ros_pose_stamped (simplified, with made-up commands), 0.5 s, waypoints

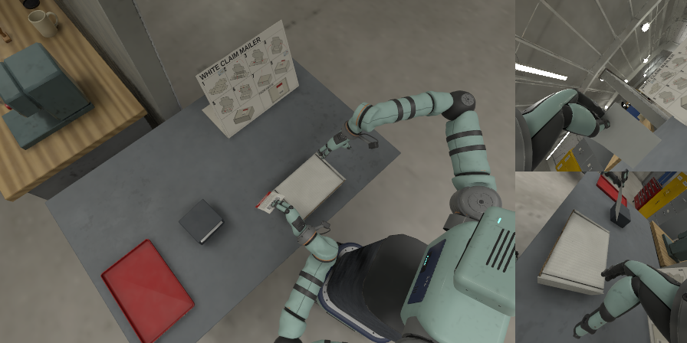R 512 -251 950, -17 -17 -97, 67 71 -24, 81, tips 13 -11 103, 18 89 104, 4 90 105. L 587 48 1004, 86 -15 -49, -48 11 -87, 0, tips 13 -39 103, 18 -45 105, 2 -45 105. Base. Camera 519 275 1887, 19 -31 -93, -84 -54 0
right_pose: {position: {x: 0.5117, y: -0.2506, z: 0.9503}, orientation: {x: -0.367, y: -0.922, z: 0.113, w: 0.046}}
right_gripper: {position: 0.0806}
right_thumb: {thumb_x: 0.0125, thumb_y: -0.0107, thumb_z: 0.1031}
right_index: {index_x: 0.0178, index_y: 0.0891, index_z: 0.1042}
right_middle: {middle_x: 0.0036, middle_y: 0.0902, middle_z: 0.1052}
left_pose: {position: {x: 0.5869, y: 0.0484, z: 1.0039}, orientation: {x: -0.548, y: 0.668, z: -0.381, w: 0.329}}
left_gripper: {position: 0.0000}
left_thumb: {thumb_x: 0.0125, thumb_y: -0.0389, thumb_z: 0.1026}
left_index: {index_x: 0.0178, index_y: -0.0450, index_z: 0.1055}
left_middle: {middle_x: 0.0020, middle_y: -0.0450, middle_z: 0.1046}
base: {forward: 0.0000, left: 0.0000, turn_left: 0.000}

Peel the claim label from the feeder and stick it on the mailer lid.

right_pose: {position: {x: 0.5122, y: -0.2501, z: 0.9496}, orientation: {x: -0.367, y: -0.922, z: 0.113, w: 0.046}}
right_thumb: {thumb_x: 0.0127, thumb_y: -0.0105, thumb_z: 0.1033}
right_index: {index_x: 0.0181, index_y: 0.0894, index_z: 0.1038}
right_middle: {middle_x: 0.0034, middle_y: 0.0905, middle_z: 0.1046}
left_pose: {position: {x: 0.5483, y: -0.0589, z: 0.9939}, orientation: {x: -0.552, y: 0.677, z: -0.377, w: 0.308}}
left_thumb: {thumb_x: 0.0151, thumb_y: -0.0641, thumb_z: 0.0880}
left_index: {index_x: 0.0160, index_y: -0.0195, index_z: 0.0895}
left_middle: {middle_x: 0.0046, middle_y: -0.0319, middle_z: 0.0961}
base: {forward: -0.0002, left: -0.0003, turn_left: 0.001}
